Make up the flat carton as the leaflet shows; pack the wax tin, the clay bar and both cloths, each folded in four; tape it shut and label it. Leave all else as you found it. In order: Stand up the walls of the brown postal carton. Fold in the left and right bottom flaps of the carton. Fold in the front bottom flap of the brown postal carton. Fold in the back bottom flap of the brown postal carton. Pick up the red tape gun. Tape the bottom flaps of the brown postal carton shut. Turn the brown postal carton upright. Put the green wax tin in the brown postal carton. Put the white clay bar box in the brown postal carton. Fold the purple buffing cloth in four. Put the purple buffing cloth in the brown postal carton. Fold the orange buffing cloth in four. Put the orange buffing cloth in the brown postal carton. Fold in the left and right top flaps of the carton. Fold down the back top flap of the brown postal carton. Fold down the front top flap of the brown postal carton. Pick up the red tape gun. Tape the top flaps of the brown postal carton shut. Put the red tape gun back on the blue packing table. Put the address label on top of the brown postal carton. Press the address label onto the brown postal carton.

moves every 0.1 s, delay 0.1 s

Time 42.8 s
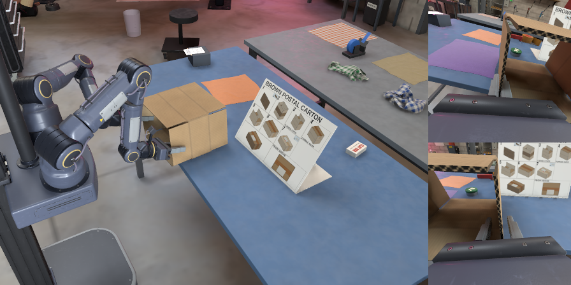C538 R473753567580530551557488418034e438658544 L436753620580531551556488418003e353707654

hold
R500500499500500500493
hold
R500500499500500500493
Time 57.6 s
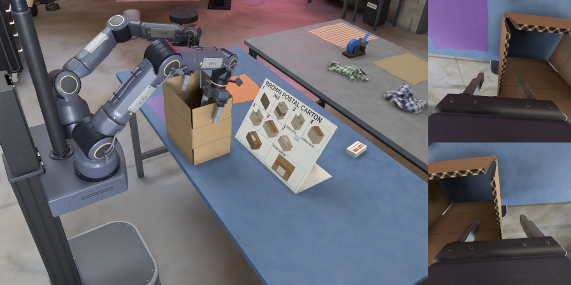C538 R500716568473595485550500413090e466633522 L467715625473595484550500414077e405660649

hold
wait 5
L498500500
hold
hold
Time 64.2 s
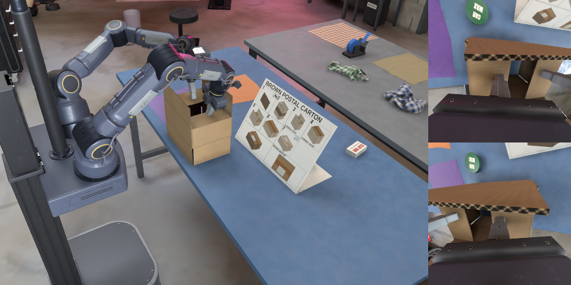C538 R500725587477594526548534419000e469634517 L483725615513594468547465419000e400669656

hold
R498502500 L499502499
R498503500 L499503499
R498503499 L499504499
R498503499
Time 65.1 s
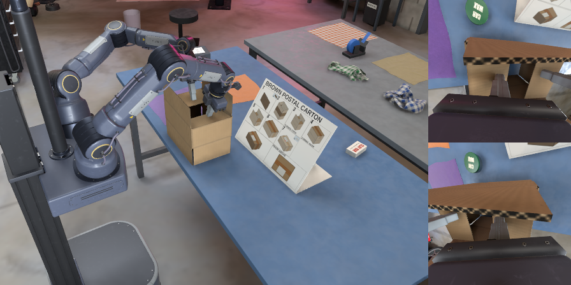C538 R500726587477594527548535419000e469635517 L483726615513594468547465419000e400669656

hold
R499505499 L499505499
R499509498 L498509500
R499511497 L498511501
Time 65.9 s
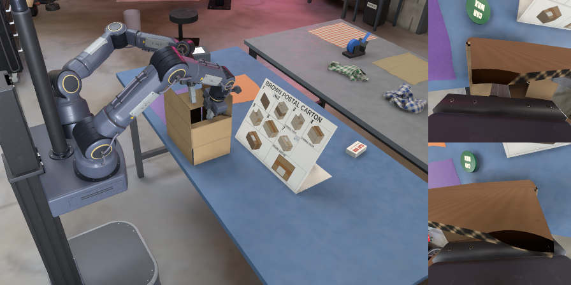C538 R500730586477594527548535419000e471636517 L483730616514594467547465419000e400671657

hold
R498494501 L499494498
R498487502 L500487497
R498482502 L500482498
R499482499 L499482500
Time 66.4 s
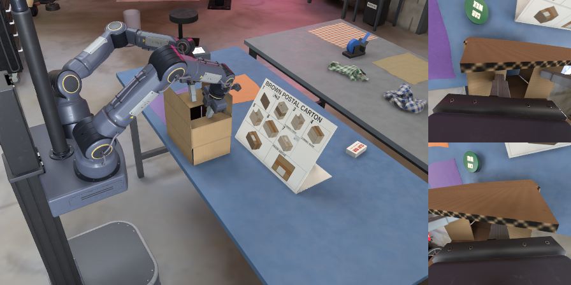C538 R500727587477594527548535419000e470635517 L483727615513594467547465419000e400670656

R500483497 L498483501
R502482496 L497483502
R503481494 L496481504
R504481493 L495481507
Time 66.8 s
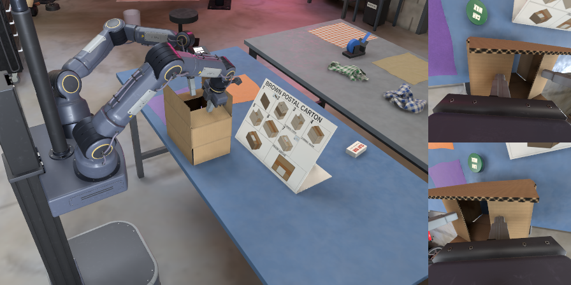C538 R500720586477594527548535419000e468633515 L483720616513594467547465419000e399667656

R504482491 L494482508
R505485491 L494485509
R503490493 L496490506
hold
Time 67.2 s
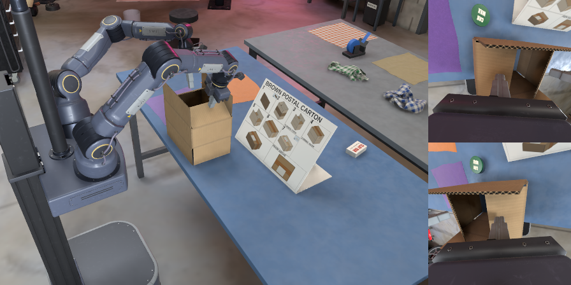C538 R502713583477594527548535419000e466631513 L481713619513594467547465419000e397663656

R499500499 L499499499
hold
L499499499500500500520
R498503500503500501500 L500493498502500501500
R498506501506500503500 L500487497505500502540
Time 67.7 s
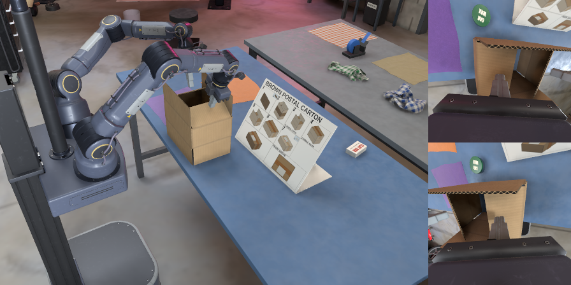C538 R503713582477594527548535419000e466630512 L480713620513594467547465419000e396663656

R498508501507500504500 L501484496506500503500
R498507502507501504500 L501485496506500503540
R497507502507500504500 L501484497506499502540
R498507501507500504500 L501485496507499502540
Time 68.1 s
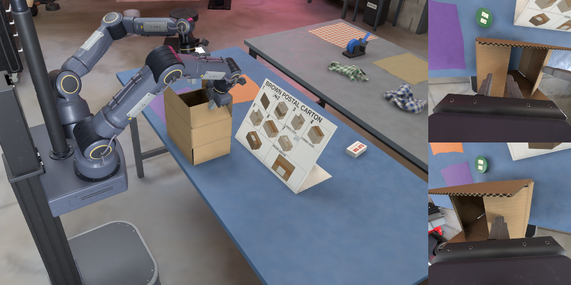C538 R502716583472589536545545423000e469632510 L481706618509596475549474417039e399659652

R498507500507500504500 L505493490507500504530
R499507499507500504500 L510501483508500505532
R500507498507500504500 L512506479508500505500
R501506497507500504500 L512506479509500505520
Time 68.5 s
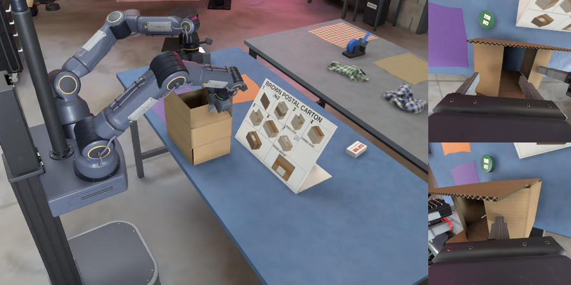C538 R502719584467583545542555428000e472635506 L484705614504599486550486415093e406655645

R500506497507500505500 L512506480509500505500
R499506498506500504500 L511506481508500504500
R499505498505500503500 L507510486505500502500
R499503499503500502500 L504514492
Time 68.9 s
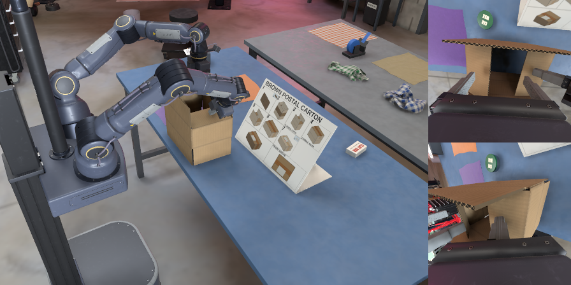C538 R502722583462576552539564434000e475639503 L489707606497600497551499414110e416655635

R499503499502500501500 L501517496
R499503499501500501500 L501517496
L501517496
L502515496
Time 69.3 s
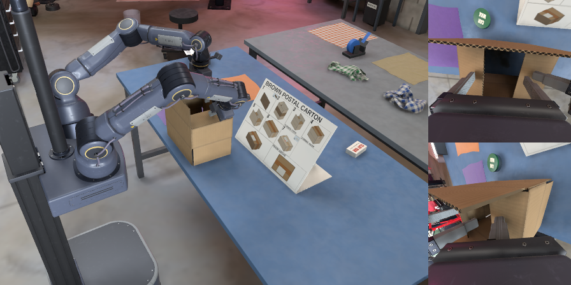C538 R502723583461574555537567436000e477641501 L491714604497600498551500414110e419658634

R499500499500500500500 L501515496
L501515496
L501518496
L501519496
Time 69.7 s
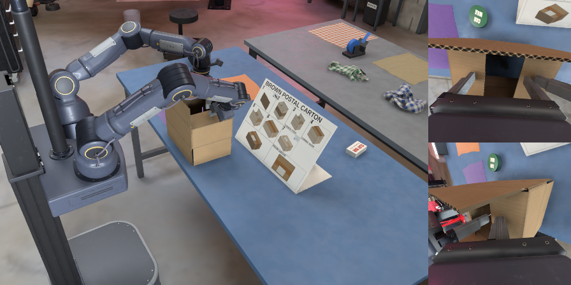C538 R502723583460573555537568437000e477641501 L492721602497600498551500414110e421661634

L501513497
hold
hold
hold
hold
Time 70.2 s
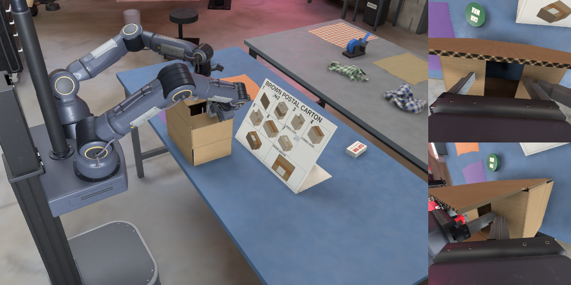C538 R502723582460574555537568436000e477641501 L492725601497600498551500414110e422663633

R505492487499501499500
R510485474499501498500
R514481465498501498500
R511480467498501498500
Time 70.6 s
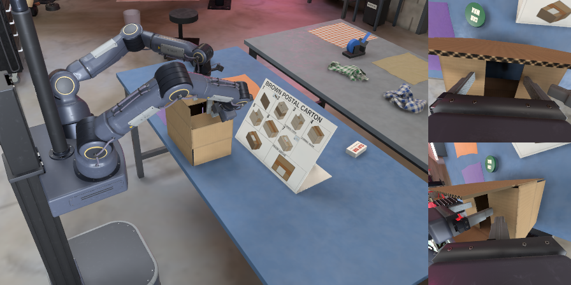C538 R505719576462575555538566435000e475639498 L492725601497600498551500414110e422663633

R501474471498501496500
R490467474498502495500
R484464475498503494500
R482466476498503495500
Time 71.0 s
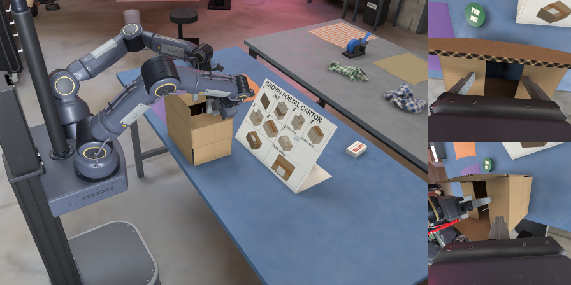C538 R505708564468578553539562432000e467631491 L492725601497600498551500414110e422663633

R476478480498502496500
R471491484499501497500
R467499485500501498500
R467499485501501498500
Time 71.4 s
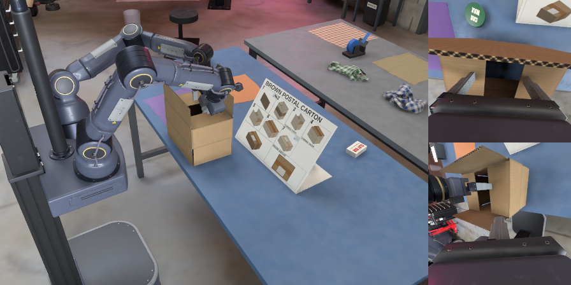C538 R495701555474581553541559430000e453621484 L492725601497600498551500414110e422663633

R466499485500501498500
R468500488500501498500
R472505501
R479510515
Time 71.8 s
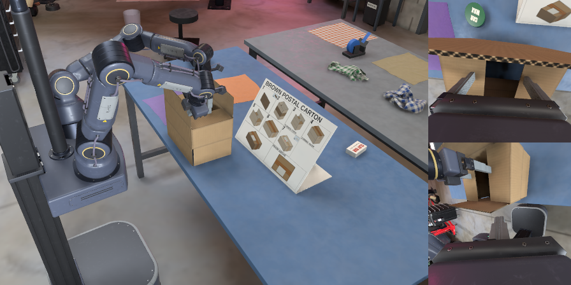C538 R482701550478581554541558430000e440616479 L492725601497600498551500414110e422663633

R482513524
R486512524
R497508519
R509503514
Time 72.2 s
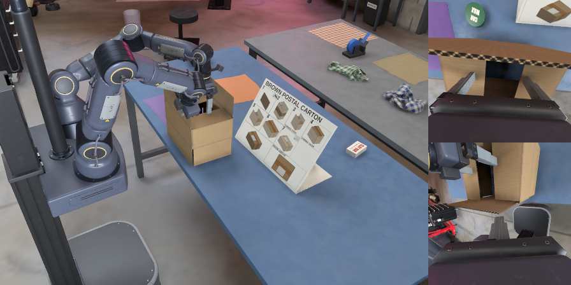C538 R476706559477581554541558430000e441616480 L492725601497600498551500414110e422663633

R514499510
R513498508
R512499507
R511500507
